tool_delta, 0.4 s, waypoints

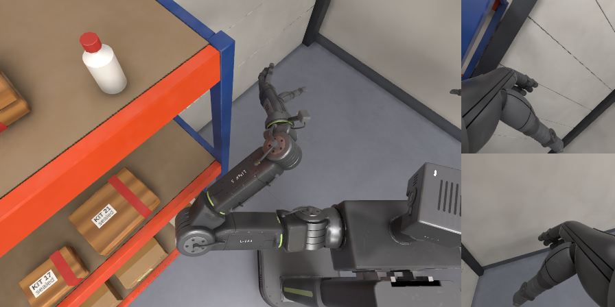R 668 633 471, -17 65 74, 97 0 22, 81, tips 13 -10 103, 18 89 104, 3 90 105, -11 90 102, -24 88 86. L 153 577 451, 57 16 80, 80 9 -59, 81, tips 13 10 103, 18 -89 104, 3 -89 105, -11 -90 102, -24 -88 86. Camera 1996, 2 92 40, 100 -3 0

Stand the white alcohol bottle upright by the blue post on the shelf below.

R501499500 L611507385463526530500
